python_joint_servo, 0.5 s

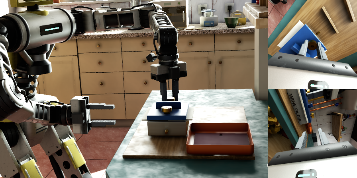R joints 57 38 -125 127 -58 -91 20, 373 -78 84, 95 30 0, 0 1 100, 40. L joints 93 25 -102 84 -86 80 22, 494 101 97, 0 0 -100, 58 81 0, 30. Torso joints 391. Base. Camera 1087 -1208 469, -47 85 -22, 88 47 -6
right.servo_j([0.995, 0.671, -2.178, 2.208, -1.004, -1.583, 0.354])
right.gripper.move(0.040)
left.servo_j([1.621, 0.438, -1.774, 1.461, -1.505, 1.397, 0.391])
left.gripper.move(0.030)
torso.move(0.391)
base.move(0.000, 0.000, 0.000)

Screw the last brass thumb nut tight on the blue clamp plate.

right.servo_j([0.995, 0.671, -2.178, 2.209, -1.003, -1.583, 0.353])
left.servo_j([1.598, 0.440, -1.739, 1.458, -1.527, 1.418, -0.715])
left.gripper.move(0.000)
